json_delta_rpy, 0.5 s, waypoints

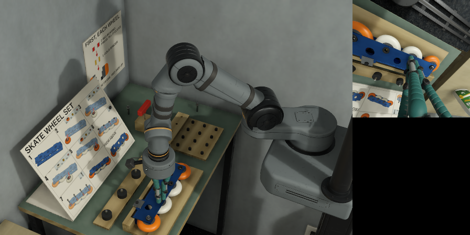R 452 229 64, -1 0 -100, -93 37 1, 8. Base. Camera -27 1135 1304, 32 -68 -66, -90 -43 1

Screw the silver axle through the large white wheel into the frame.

{"arm": {"position": {"x": -0.3, "y": 0.8, "z": 0.0}, "rotation": {"roll": -0.1, "pitch": 0.0, "yaw": -15.8}, "grip": 0.00}}
